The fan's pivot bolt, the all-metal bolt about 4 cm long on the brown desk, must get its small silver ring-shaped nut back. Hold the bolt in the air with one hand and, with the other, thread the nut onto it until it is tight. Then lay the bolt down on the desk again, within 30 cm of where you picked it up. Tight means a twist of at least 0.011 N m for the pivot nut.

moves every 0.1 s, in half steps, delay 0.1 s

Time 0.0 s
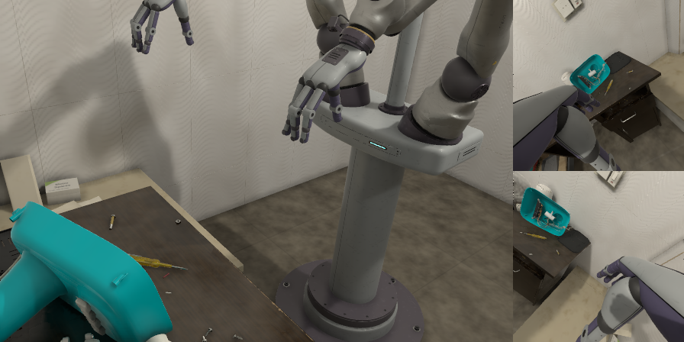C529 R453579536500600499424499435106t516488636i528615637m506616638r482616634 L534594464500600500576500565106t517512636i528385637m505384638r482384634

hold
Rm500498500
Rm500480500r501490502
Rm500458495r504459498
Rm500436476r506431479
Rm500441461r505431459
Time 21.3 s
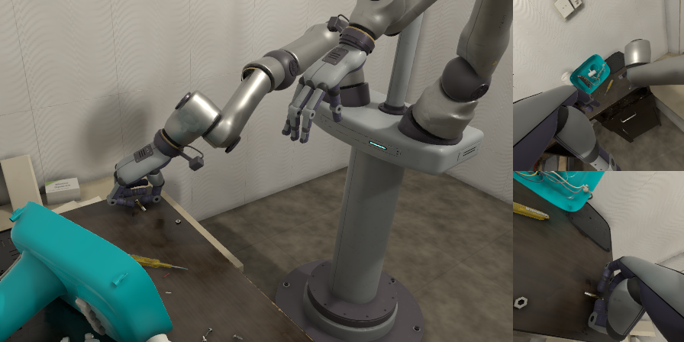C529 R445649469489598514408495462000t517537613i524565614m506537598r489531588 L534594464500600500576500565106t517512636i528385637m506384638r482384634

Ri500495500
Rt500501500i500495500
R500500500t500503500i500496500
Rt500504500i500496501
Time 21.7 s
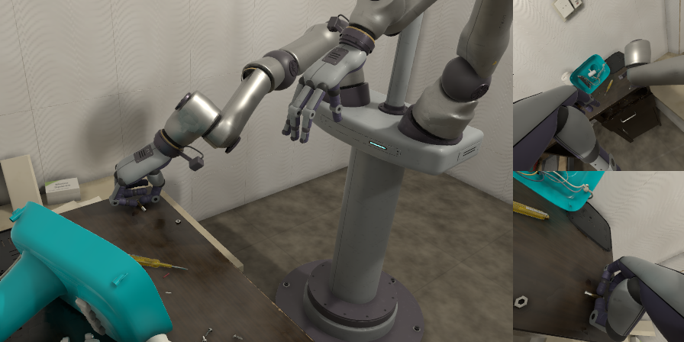C529 R445649469489598514408496462000t517539613i524559613m505537598r489531588 L534594464500600500576500565106t517512636i528385637m506384638r482384634

Rt500504500i500497501
Rt500500499i500501500
R500502500t500501498i500499498m500499497r500499497
Rt501503497i500498497m500498495r500498495
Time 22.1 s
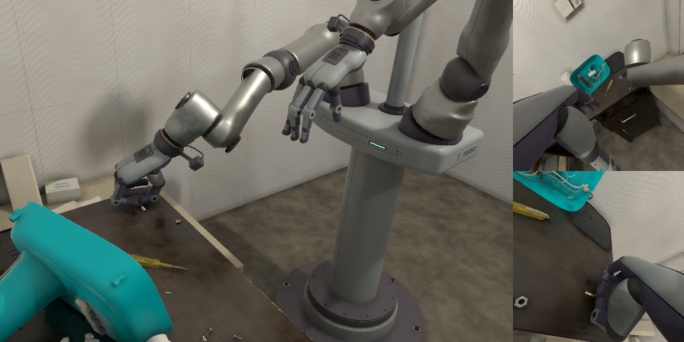C529 R445649469489598515408496462000t517541613i524557614m505537598r489531588 L534594464500600500576500565106t517512636i528385637m505384638r482384634

Rm500498495
Ri500497499m500498495r500499495
R500502500m500498495r500499495
Rt500503498m500498495r500499495
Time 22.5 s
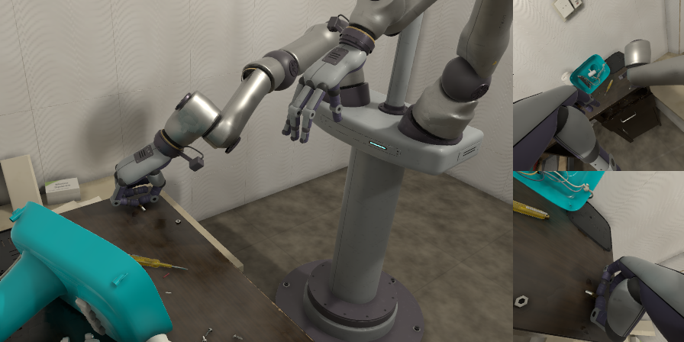C529 R445649469489598515408496462000t518541613i524557613m505534592r489529582 L534594464500600500576500565106t517512636i528385637m506384638r482384634

Rm500498495r500499495
Rm500499495r500499495
Rm500499495r500499495
Rm500499495r500500495
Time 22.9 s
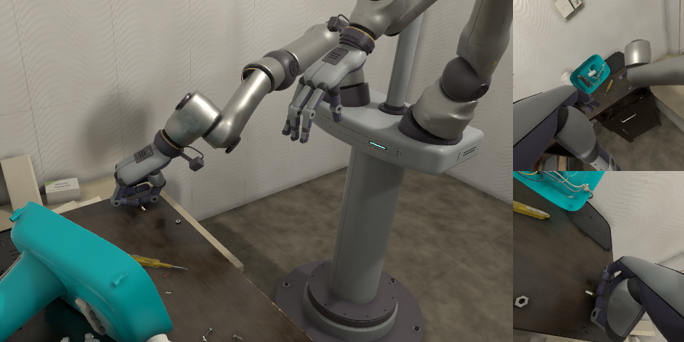C529 R445649469489598515408496462000t517542613i524557613m506532586r489527576 L534594464500600500576500565106t517512636i528385637m506384638r482384634

Rm500499495
hold
Rm500501497r500501498
R500498500
R500496500
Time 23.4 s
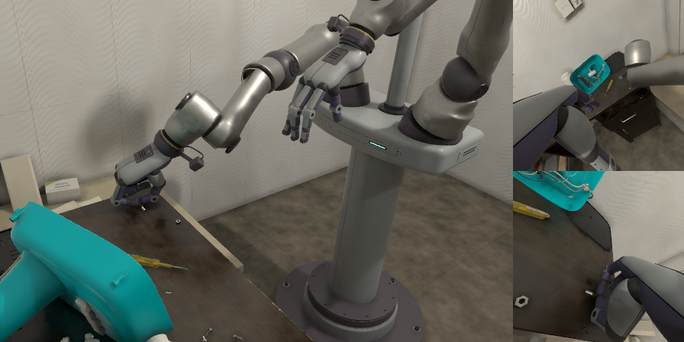C529 R445649469489598515408496462000t517542613i524557613m506531580r489528571 L534594464500600500576500565106t517512636i528385637m505384638r482384634

R500492500
R499486498
R499480498
R500480500
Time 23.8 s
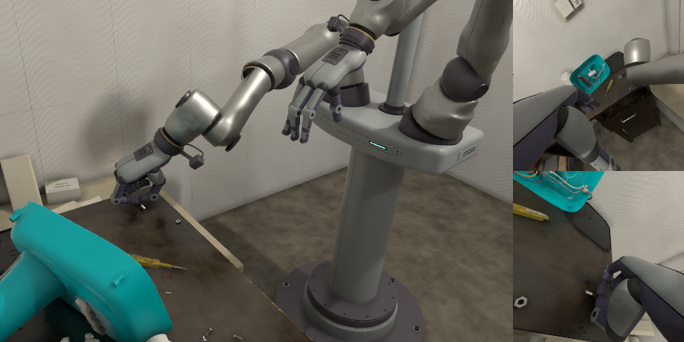C529 R445648469489598515408496462000t517542613i524557613m506532579r489528571 L534594464500600500576500565106t517512636i528385637m505384638r482384634

R500484500
hold
hold
hold
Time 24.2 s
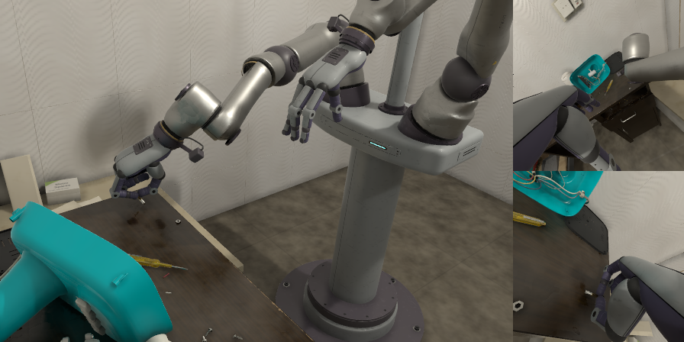C529 R445645469489598515408496462000t517542613i524557613m506532579r489528571 L534594464500600500576500565106t517512636i528385637m506384638r482384634

hold
Lm500512501r500505501
Lm500537497r502525501
Lm500563480r505558489
Li500501500m500563464r506573465
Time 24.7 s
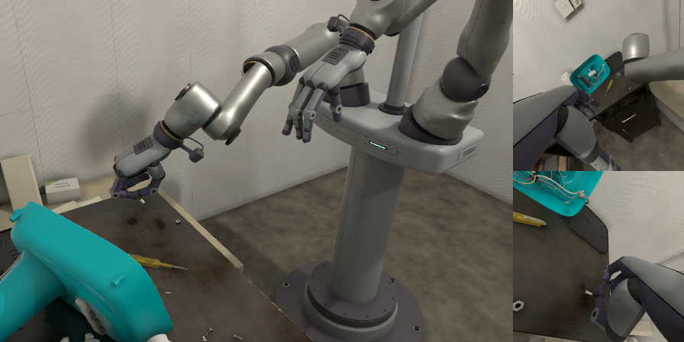C529 R445645469489598515408496462000t517542613i524557613m506532579r489528571 L534594464500600500576500565099t517512636i528385637m506409638r484400635

Lm500539469r504557456
Lr502526471
Lm500506490r500507489
Lr500503492
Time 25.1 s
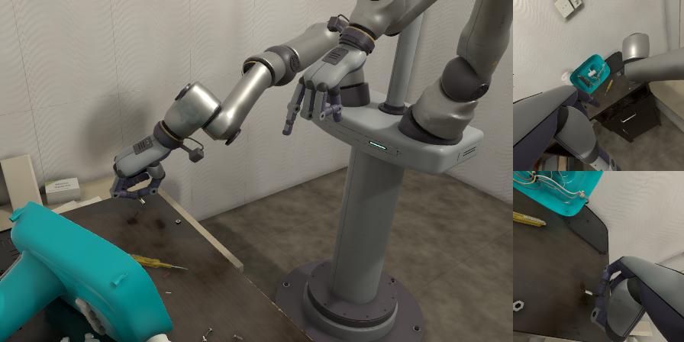C529 R445645469489598515408496462000t517542613i524557613m506532579r489528571 L534594464500600500576500565073t517512636i528386637m505460604r489467595

Rt500505497i500496499 L497502499t500496501i499508501
Rt500506496i499495497 L490506500t500490501i499513501
R500496500 L478514500t500488501i499514501
R501488502t501508495i500494497 L466520499500502500500t500487500i499512500
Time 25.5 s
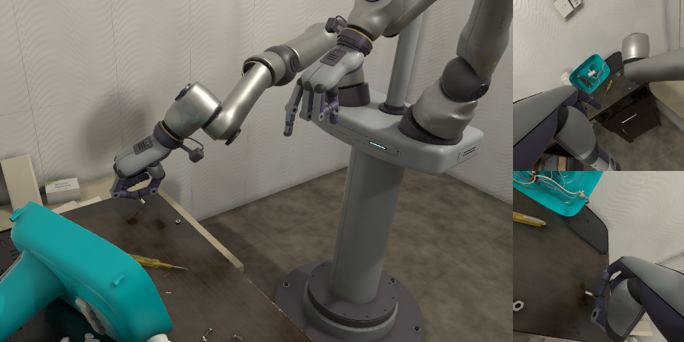C529 R445645469489598515408496462000t517542613i524556613m505532579r489528571 L533595464500600500576500565059t517505637i527396638m505463599r489469588

R505476504499500498500 L456528499500504500500t500489499i499511492
R507466507495498496500 L451528499t500490495i499510486
R508462509490496492500 L450530500498502501500t501490488i500511478
R508472512487494487500 L448528499t500487481i499511483
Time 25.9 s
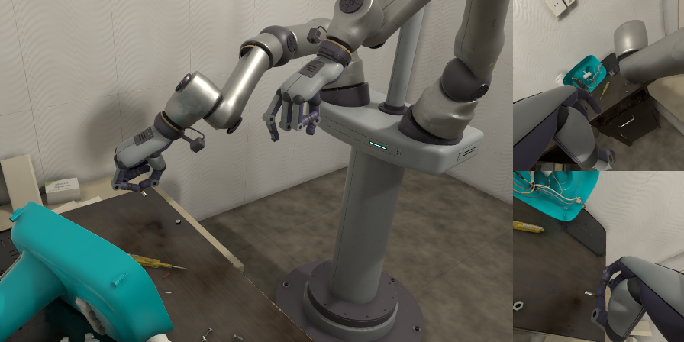C529 R446639470491599512408496461000t517542613i524556613m506532579r489528571 L523601464500600500577499564037t517491634i526411629m506463599r489469588

R506482508485494486500 L450530498499504503500t500489484i499511489
R502484511485494486500 L451530499t499490488i499511496
R504486507485494486500 L452530497t500492494i499510499
R503488508485494486500 L448528499498502501500t500489497i500505500
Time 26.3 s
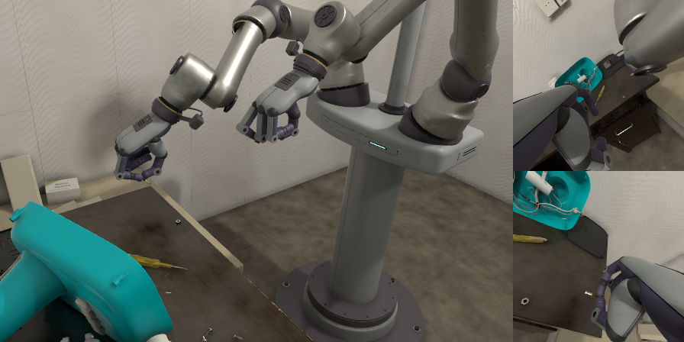C529 R448635471500600502410501457000t517542613i524556613m506532579r489528571 L512608464500600500578500562016t517476615i525425614m505463599r489469588

R502488506485494486500 L448528499498504501500t500491498i500505500
R502488506484496484500 L451530499t500497499i500504500
R503490505484496484500 L450530498500502500500
R502490506485494486500 L450528498498502501500t500499500
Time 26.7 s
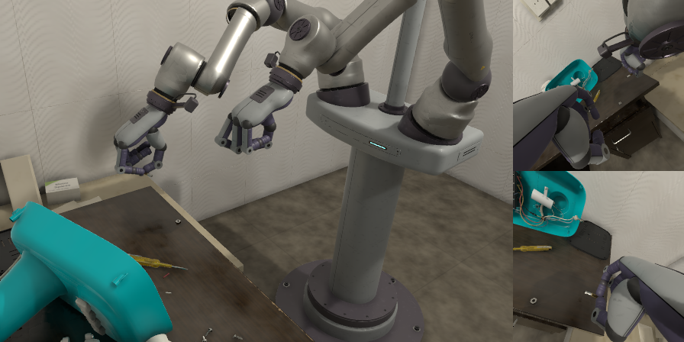C529 R449632472511599491412506453000t517542613i524556613m506532579r489528571 L501614463500600500580501560004t517468613i525431614m506463599r489469588

R502492506485494486500 L450528498498504501500t500499500
R502490506484494487500 L451528499i500502499m500501499r500500499
R503492508485494486500 L450530500t500499500i500499500m500501500r500500501
R503492508485494486500 L453532498499502503500i500499500m500500501
